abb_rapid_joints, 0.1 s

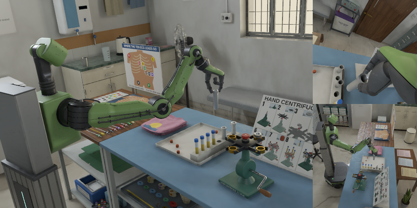R joints 77 31 65 -108 11, 629 -472 316, 0 0 -100, 77 -64 0, 12, tips 15 28 124, 15 66 125, 6 45 63, -10 43 56. Torso joints 597. Base. Camera -649 -1212 791, 71 62 -33, 63 -77 -10
MoveAbsJ [76.8,30.9,65.2,-107.5,11.5], vmax, fine, tool0;
g_MoveTo 12.4;
Set_thumb [14.6,28.1,123.8];
Set_index [15.0,66.1,125.1];
Set_middle [6.1,44.8,62.9];
Set_ring [-9.8,43.1,55.9];
Set_torso [597.2];
Set_base [0.0,0.0,0.0];

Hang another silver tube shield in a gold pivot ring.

MoveAbsJ [76.8,31.1,65.3,-107.7,11.4], vmax, fine, tool0;
g_MoveTo 0.0;
Set_thumb [15.7,38.7,121.0];
Set_index [16.5,56.0,122.4];
Set_middle [6.1,44.9,63.0];
Set_ring [-9.8,42.7,55.9];
Set_base [0.0,0.0,-5.3];
